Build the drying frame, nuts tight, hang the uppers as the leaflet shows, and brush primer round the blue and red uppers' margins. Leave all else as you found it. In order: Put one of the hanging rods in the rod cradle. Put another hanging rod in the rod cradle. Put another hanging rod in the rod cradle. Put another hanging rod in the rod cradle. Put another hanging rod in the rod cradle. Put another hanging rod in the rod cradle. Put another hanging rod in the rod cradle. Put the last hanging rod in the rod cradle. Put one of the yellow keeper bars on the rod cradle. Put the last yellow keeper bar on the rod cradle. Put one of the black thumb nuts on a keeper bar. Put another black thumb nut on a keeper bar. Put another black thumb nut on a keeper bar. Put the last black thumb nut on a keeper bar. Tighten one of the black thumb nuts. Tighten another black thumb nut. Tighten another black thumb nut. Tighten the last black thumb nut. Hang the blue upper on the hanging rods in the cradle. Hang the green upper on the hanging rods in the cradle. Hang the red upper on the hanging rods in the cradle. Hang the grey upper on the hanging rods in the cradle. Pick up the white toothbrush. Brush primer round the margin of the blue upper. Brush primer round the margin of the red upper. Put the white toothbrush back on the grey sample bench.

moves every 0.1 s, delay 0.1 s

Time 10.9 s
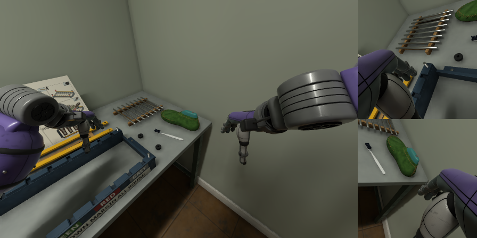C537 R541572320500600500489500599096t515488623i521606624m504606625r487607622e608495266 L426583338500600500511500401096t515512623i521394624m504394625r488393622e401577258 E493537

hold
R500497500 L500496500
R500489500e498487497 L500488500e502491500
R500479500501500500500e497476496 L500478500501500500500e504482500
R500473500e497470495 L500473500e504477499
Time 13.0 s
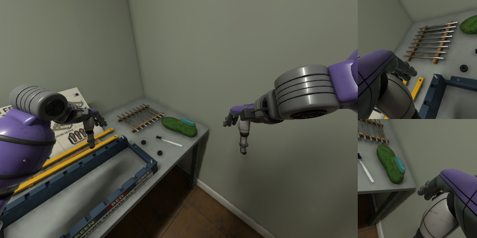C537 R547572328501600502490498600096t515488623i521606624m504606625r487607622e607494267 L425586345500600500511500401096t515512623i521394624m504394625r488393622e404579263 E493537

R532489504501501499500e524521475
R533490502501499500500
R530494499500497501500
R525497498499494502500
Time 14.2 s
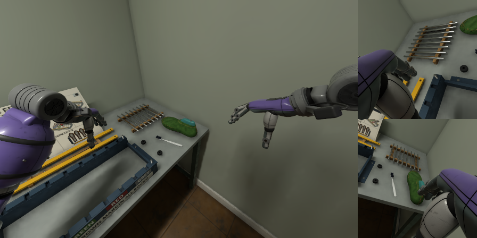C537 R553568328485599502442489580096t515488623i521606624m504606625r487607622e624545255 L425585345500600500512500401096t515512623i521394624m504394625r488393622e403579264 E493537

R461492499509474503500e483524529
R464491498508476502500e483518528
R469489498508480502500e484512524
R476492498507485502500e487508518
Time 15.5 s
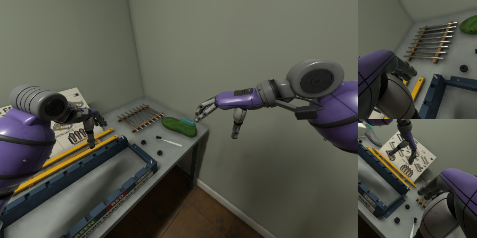C537 R527563327476597510411474538096t515488623i521606624m504606625r487607622e612559274 L425586345500600500511500401096t515512623i521394624m504394625r488393622e403579264 E493537

R463500496
R465500496
R472500496
R485500498
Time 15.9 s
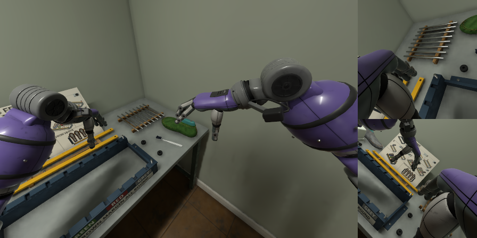C537 R513563326476597510411474538096t515488623i521606624m504606625r487607622e603562284 L425586345500600500512500401096t515512623i521394624m504394625r488393622e404579263 E493537

hold
hold
hold
hold
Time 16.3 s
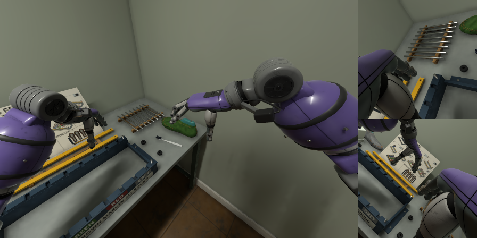C537 R510563325476597510411474538096t515488623i521606624m504606625r487607622e600563286 L425586345500600500511500401096t515512623i521394624m504394625r488393622e403579263 E493537

hold
B503498505
B508495514
B514490524
B519487534
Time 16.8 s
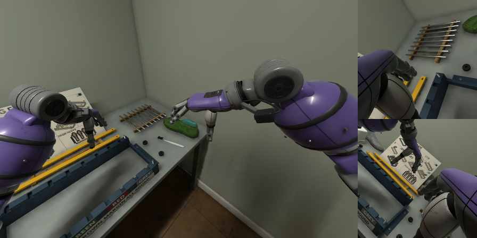C536 R510563325476597510411474538096t515488623i521606624m504606625r487607622e601563285 L425585345500600500512500401096t515512623i521394624m504394625r488393622e404579264 E493537

R501500501500500500500 B525483543
B529481551
R500500501 B534478558
B538476565
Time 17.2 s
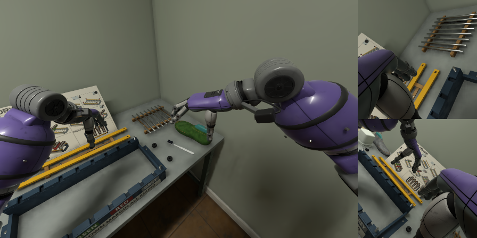C536 R510563325476597510411474538096t515488623i521606624m504606625r487607622e601563283 L425585345500600500512500401096t515512623i521394624m504394625r488393622e404579264 E493537

B541474570
B543473574
B545472578
B547471581
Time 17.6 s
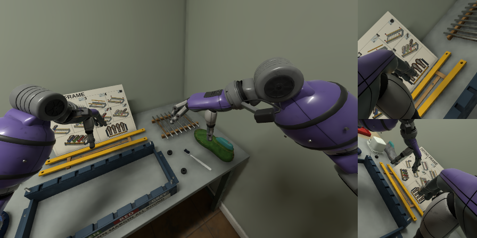C537 R510563325476597510411474538096t515488623i521606624m504606625r487607622e601563281 L425585345500600500511500401096t515512623i521394624m504394625r488393622e403579264 E493537

B548471583
B548471581
B547471581
B545472577
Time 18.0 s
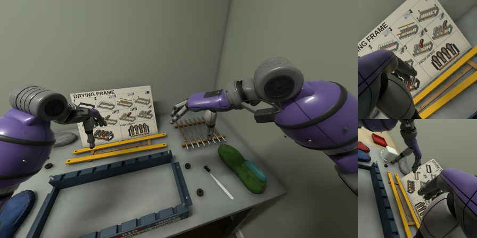C537 R510563325476597510411474538096t515488623i521606624m504606625r487607622e601563281 L425585345500600500511500401096t515512623i521394624m504394625r488393622e403579264 E493537

B542474572
B539475568
B536477562
B531480553
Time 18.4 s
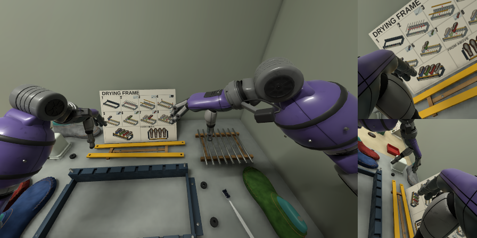C537 R510563325476597510411474538096t515488623i521606624m504606625r487607622e600563282 L425586345500600500511500401096t515512623i521394624m504394625r488393622e403579263 E493537

B526483546
B520487536
B515490526
B509493517
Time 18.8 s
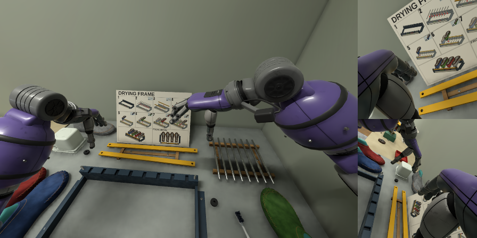C537 R510563325476597510411474538096t515488623i521606624m504606625r487607622e600562284 L425586345500600500511500401096t515512623i521394624m504394625r488393622e403579263 E493537

B504497507
hold
hold
hold
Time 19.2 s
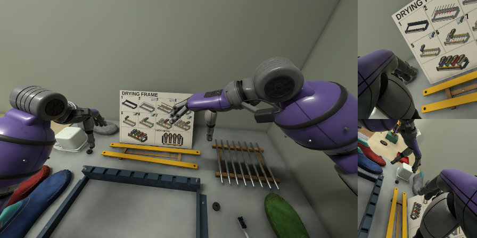C537 R510563325476597510411474538096t515488623i521606624m504606625r487607622e600563286 L425586345500600500512500401096t515512623i521394624m504394625r488393622e404579264 E493537

hold
E501501
E516514
E545539
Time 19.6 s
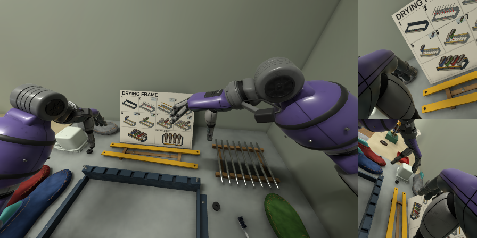C537 R511563325476597510412474539096t515488623i521606624m504606625r487607622e600563286 L425585345500600500511500401096t515512623i521394624m504394625r488393622e404579264 E493537

E576567
E596585
E597585
E576566
